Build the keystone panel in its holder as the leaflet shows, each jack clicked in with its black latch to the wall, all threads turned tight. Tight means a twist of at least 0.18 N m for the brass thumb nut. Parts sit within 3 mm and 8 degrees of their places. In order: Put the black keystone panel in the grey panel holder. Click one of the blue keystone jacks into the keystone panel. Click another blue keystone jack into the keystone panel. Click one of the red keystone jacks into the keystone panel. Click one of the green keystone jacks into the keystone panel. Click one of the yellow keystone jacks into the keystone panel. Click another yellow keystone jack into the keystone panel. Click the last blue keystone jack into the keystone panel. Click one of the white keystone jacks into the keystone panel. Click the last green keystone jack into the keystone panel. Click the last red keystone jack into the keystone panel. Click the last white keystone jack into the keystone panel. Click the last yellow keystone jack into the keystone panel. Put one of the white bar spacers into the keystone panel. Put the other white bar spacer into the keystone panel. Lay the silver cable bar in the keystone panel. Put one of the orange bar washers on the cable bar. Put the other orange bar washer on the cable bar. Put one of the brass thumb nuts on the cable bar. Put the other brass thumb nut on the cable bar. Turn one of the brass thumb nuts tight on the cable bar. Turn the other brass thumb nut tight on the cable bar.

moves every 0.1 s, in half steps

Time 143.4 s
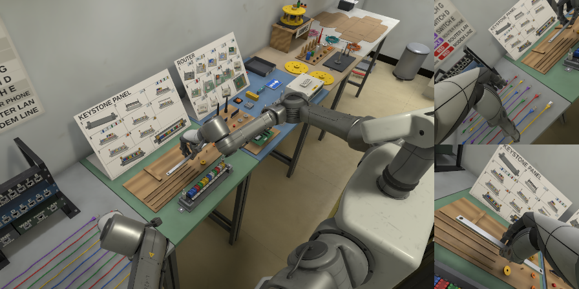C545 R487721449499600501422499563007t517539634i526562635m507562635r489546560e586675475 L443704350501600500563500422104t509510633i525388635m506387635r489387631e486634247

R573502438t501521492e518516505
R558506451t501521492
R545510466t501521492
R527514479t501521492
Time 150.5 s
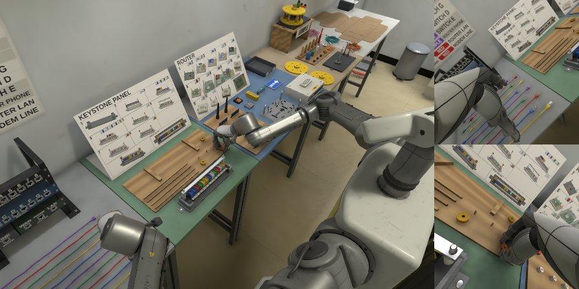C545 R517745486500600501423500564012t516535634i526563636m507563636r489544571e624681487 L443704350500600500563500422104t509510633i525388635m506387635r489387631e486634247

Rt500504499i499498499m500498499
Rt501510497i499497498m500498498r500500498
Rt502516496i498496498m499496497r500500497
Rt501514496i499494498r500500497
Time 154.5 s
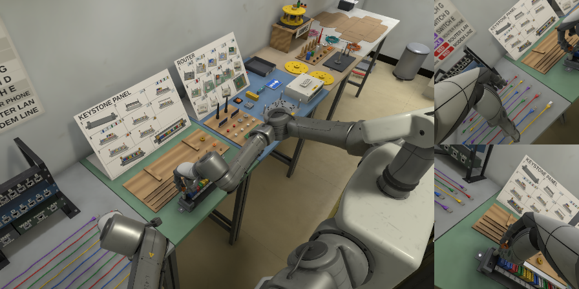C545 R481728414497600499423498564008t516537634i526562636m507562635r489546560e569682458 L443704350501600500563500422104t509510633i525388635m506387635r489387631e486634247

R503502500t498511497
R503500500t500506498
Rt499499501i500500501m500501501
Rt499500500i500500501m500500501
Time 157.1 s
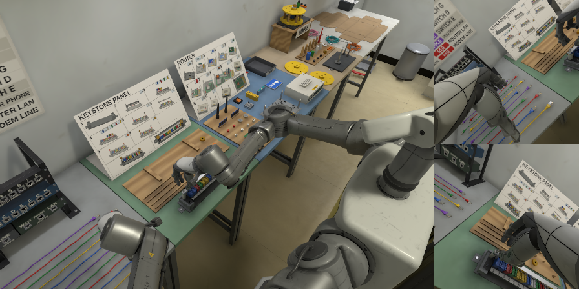C545 R481721414497600499423498564019t516533634i525568635m506569635r489543572e568679459 L443704350501600500563500422104t509510633i525388635m506387635r489387631e486634247

R503492500
hold
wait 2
Rt500498501i500503501m500499500
Rt498490502i499513503m499491494
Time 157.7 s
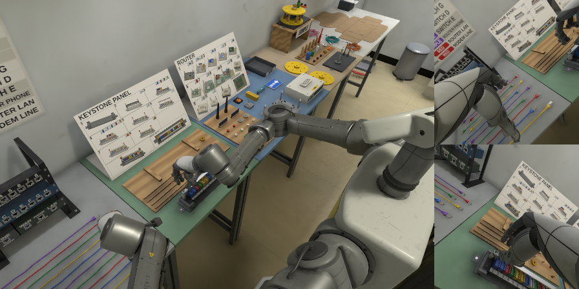C545 R481720414497600499423498564020t516532634i525569635m506569635r489543572e568678459 L443704350501600500563500422104t509510633i525388635m506387635r489387631e486634247

Rt496475502i497528503m499480475
Rt494465499i495536499m500479457
Rt495468497i492529496m501492458
Rm501498475
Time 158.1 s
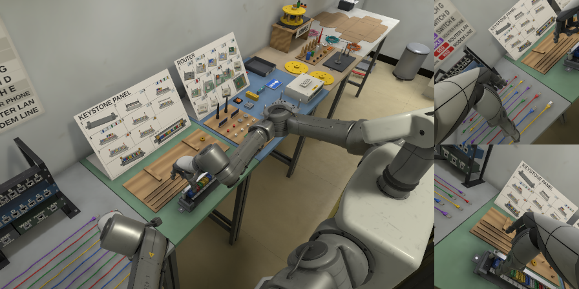C545 R481720414497600499423498564062t510498635i520607636m506546592r489543572e568678459 L443704350501600500563500422104t509510633i525388635m506387635r489387631e486634247

Rm501499491
Rm500499495
hold
R503500500500496500500t501505501i500496501
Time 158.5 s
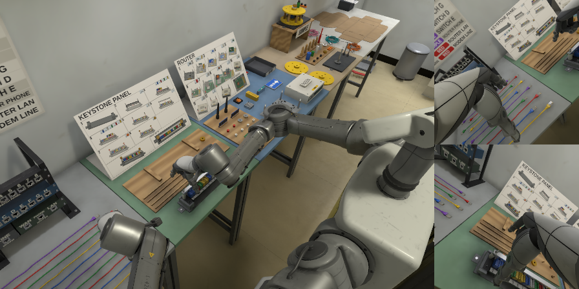C545 R481720414497600499423498564072t509490633i517611635m506547581r489543572e568678459 L443704350501600500563500422104t509510633i525388635m506387635r489387631e486634247

R503500503501490501500t501508501i499493501e506492510
R504500507501480501500t502510500i500491500
R505500512500470500500t502510500i500494499
R506504516500464500500t501509499
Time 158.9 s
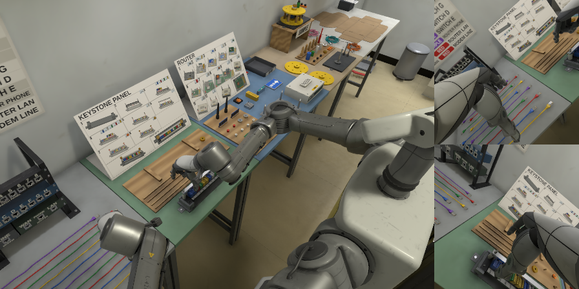C545 R481720415497600500415497552055t511502634i516599636m506547580r489543572e571677463 L443704350501600500563500422104t509510633i525388635m506387635r489387631e486634247

R505504514500462500500t502509496i500495499
R505504514500462500500t502510493i500493496
R505502514500464500500t503510490i500490493
R505502514500464500500t503510492i500490490e523482525
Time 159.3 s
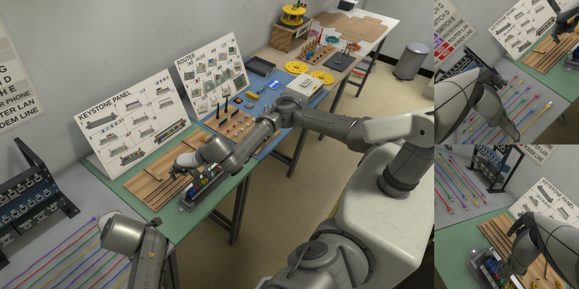C545 R482722418497600499404498528037t513515627i517590632m506547580r489543572e577675469 L443704350501600500563500422104t509510633i525388635m506387635r489387631e486634247

R503502513500462500500t502510495i500491492e521480524
R505502514500462500500t501508498i500491495e519480521
R505504514500464500500i501491498
R505504514499464499500i501494500
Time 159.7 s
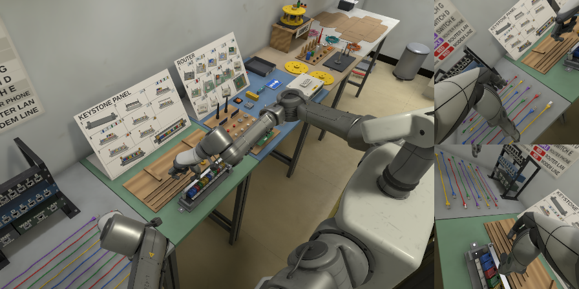C545 R482723421498600500400498500021t516525622i517577624m506547580r489543572e581670474 L443704350501600500563500422104t509510633i525388635m506387635r489387631e486634247

R505504514499462499500t500502500i500495500
R505502514500462500500t500503500i500497500
R503502516500462500500t499497500i500496499
R505504514500464500500t500501499i501494498m500500498r500500498
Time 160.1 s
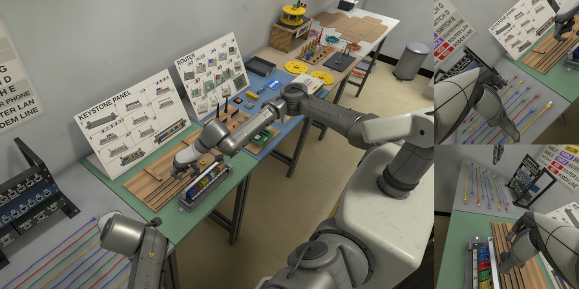C545 R482724424499600499404499473017t516527622i518573624m506547580r489543572e584665476 L443704350501600500563500422104t509510633i525388635m506387635r489387631e486634247

R505504514500464500500t500503500i500499500m500501500r500501500
R505502514501462499500t500504500i500499500
R503502513501462499500t500506499i500496499m500500498r500500498
R503502513500462500500t500501500i500501500m500500501r500499500e485470495
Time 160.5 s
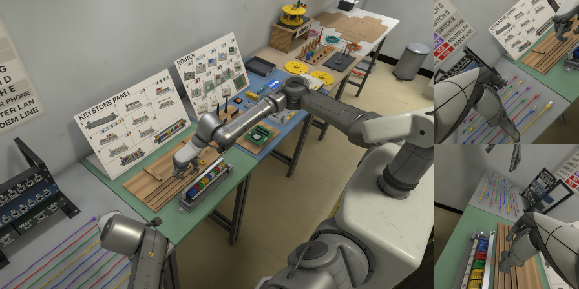C545 R483725427500600500415500448013t516530622i518570623m506547579r489544571e583659477 L443704350500600500563500422104t509510633i525388635m506387635r489387631e486634247

R505504514500464500500e486480493
R503502513501466499500e485500489
R504506510501468499500e487512488
R504516507500474500500e482516486
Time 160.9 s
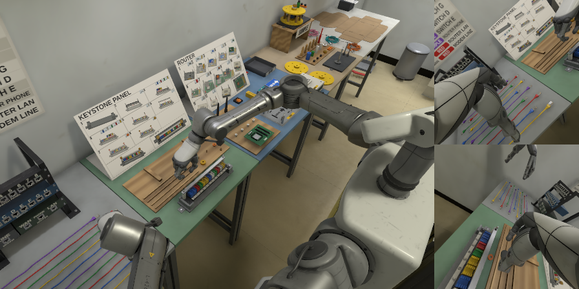C545 R483726429500600500430500429013t516530622i518572623m507547580r489543571e581657476 L443703350500600500563500422104t509510633i525388635m506387635r489387631e486634247

R505528506500482500500
R504538504500490500500
R504542502
R503544500
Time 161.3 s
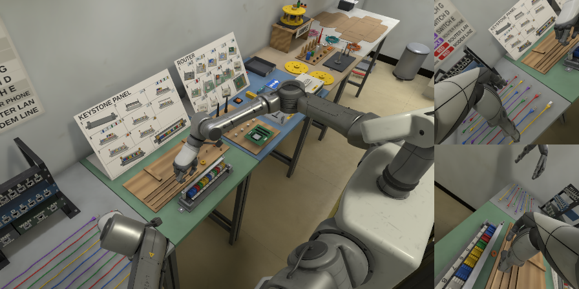C545 R483734430500600500437500423013t516530622i518572623m507547580r489543571e579663474 L443704350501600500563500422104t509510633i525388635m506387635r489387631e486634247

R503544500
R503540500
R504532499
R503520500
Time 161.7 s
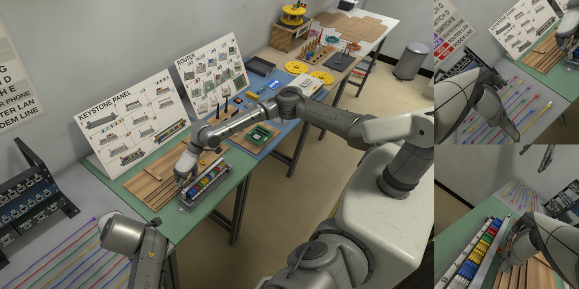C545 R483742430500600500437500423013t516530622i518572623m507547580r489543571e579668472 L443704350501600500563500422104t509510633i525388635m506387635r489387631e486634247

R503508500
hold
hold
R503510500
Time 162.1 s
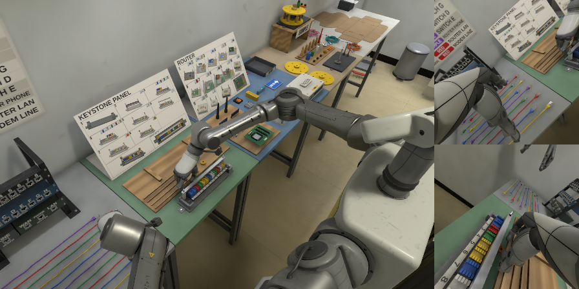C545 R483744430500600500437500423013t516530622i518572623m507547580r489543571e579669472 L443704350501600500563500422104t509510633i525388635m506387635r489387631e486634247

R501522499
R501528499
R500524500
R501518501e492506491
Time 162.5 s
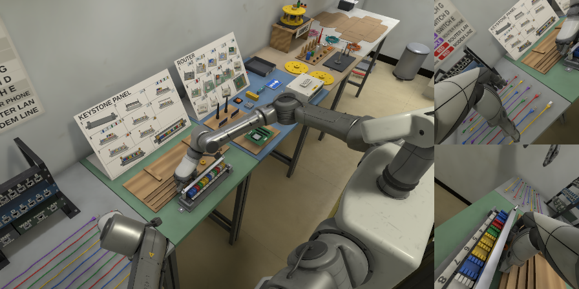C545 R482750430500600500437500423013t516530622i518572623m507547580r489543571e578672470 L443704350501600500563500422104t509510633i525388635m506387635r489387631e486634247

R503512500e491504492
hold
R504502499
Ri500500501
hold
Rt500501500
Rt501504500i500497501
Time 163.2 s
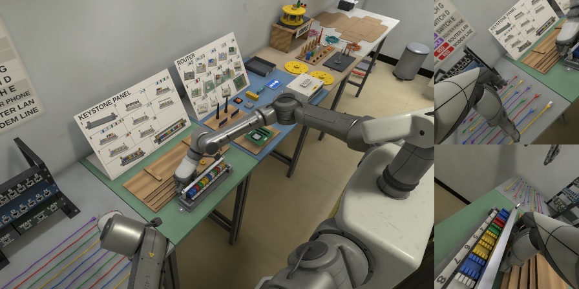C545 R482751430500600500437500423013t516530622i518571623m507547580r489543571e578672470 L443704350501600500563500422104t509510633i525388635m506387635r489387631e486634247

Ri500496501
Rt501504501
Rt500504500i500496500
Rt501504500i501496500
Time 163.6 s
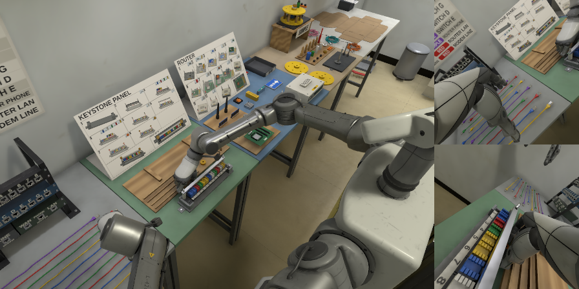C545 R482751430500600500437500423005t517536622i518567623m507547580r489543571e578673470 L443704350501600500563500422104t509510633i525388635m506387635r489387631e486634247

Rt501505500i501496501
Rt501505500i500496501
Rt500501500i499500500
Rt500503498i500497498m500500497r500501498
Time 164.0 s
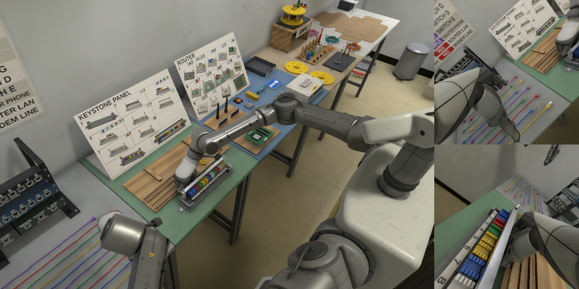C545 R482750430500600500437500423002t518538622i518566623m507547580r489543571e578672470 L443703350500600500563500422104t509510633i525388635m506387635r489387631e486634247

Rr500500497
R503502500t500504499i501496499m500500496r500500497
Rm500500497r500500497
Rm500500497r500500497
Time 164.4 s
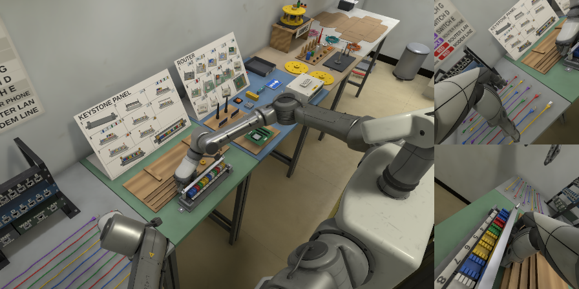C545 R482751430500600500437500423002t518538622i519565623m507547575r489543567e578672470 L443704350500600500563500422104t509510633i525388635m506387635r489387631e486634247

Rt500504499m500500497r500501497
R503500500
R503494500t500504499m500501498r500501498
R503486500
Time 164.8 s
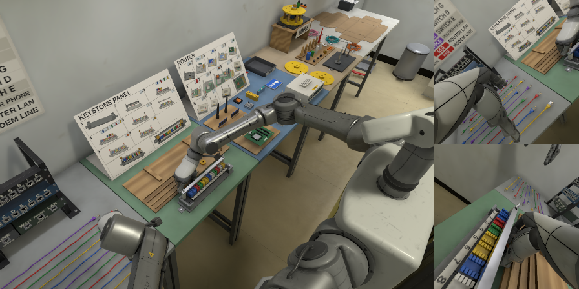C545 R482750430500600500437500423002t518538622i519565623m507548573r489544564e578672470 L443704350501600500563500422104t509510633i525388635m506387635r489387631e486634247

R503480500
R503478500
R504478499
R504476499
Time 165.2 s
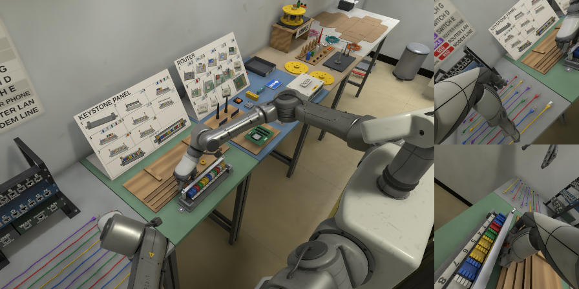C545 R483746430500600500437500423002t518538622i519565623m507548572r489545564e578670471 L443703350501600500563500422104t509510633i525388635m506387635r489387631e486634247

R503468500
R503460500
R503452500
R503446500
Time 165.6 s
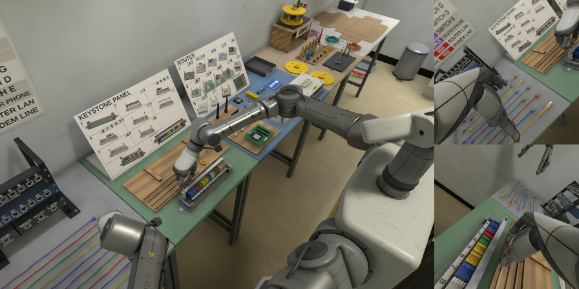C545 R482738430500600500437500423002t518538622i519565623m507548572r489545564e579666473 L443704350501600500563500422104t509510633i525388635m506387635r489387631e486634247

R503442500e497464505
R504442499
R503446497500504500500
R502454496500510500500
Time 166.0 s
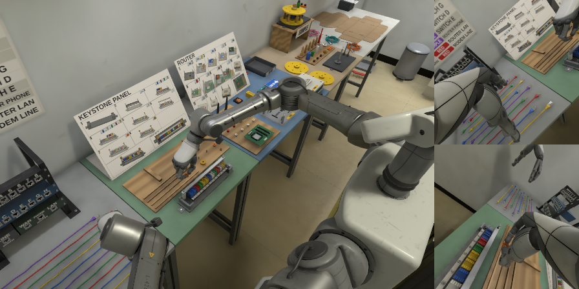C545 R482726430500600500435500424002t518538622i519565623m507548572r489545564e579659475 L443704350501600500563500422104t509510633i525388635m506387635r489387631e486634247

R500470494500516500500
R503488492500520500500
R503498492500524500500
R503500492500524500500
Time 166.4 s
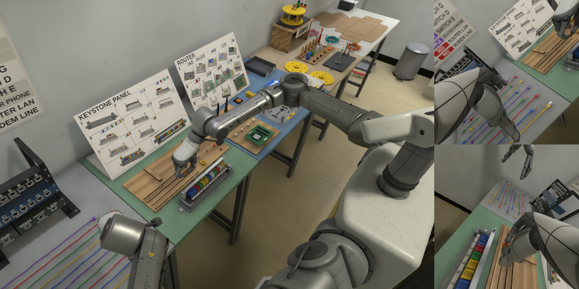C545 R482724428500600500424500435002t518538622i519565623m507548572r489545564e581655476 L443704350501600500563500422104t509510633i525388635m506387635r489387631e486634247

R503498492500524500500
R503498492500524500500
R501498492499524501500e500502500
R502500490499522501500
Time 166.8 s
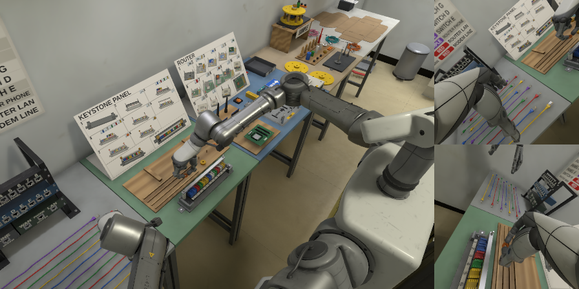C545 R482724427500600500414500449002t518538622i519565623m507548572r489545564e581655477 L443704350501600500563500422104t509510633i525388635m506387635r489387631e486634247

R503500492501522501500
R503500492501524501500
R503498492500524500500
R503498492500524500500
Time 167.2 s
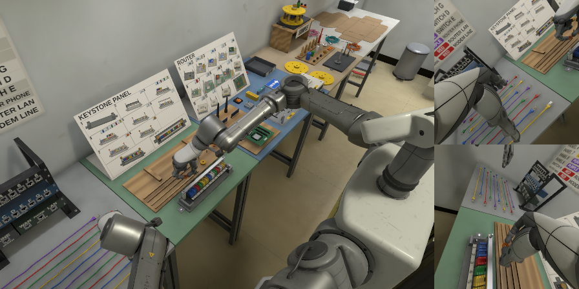C545 R482724425500600500407501464002t518538622i519565623m507548572r489545564e582658477 L443703350501600500563500422104t509510633i525388635m506387635r489387631e486634247

R501498492500524500500
R502500490500524500500
R503498492501522501500
R503498492501522501500
